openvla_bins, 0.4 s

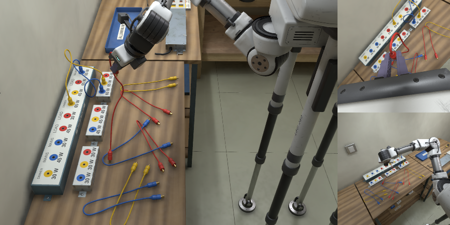R -151 -134 1054, -50 33 80, 62 -50 60, 13. Base. Camera 1804, -1 -73 -69

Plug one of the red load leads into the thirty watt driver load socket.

129 121 122 137 126 125 0 128 128 128
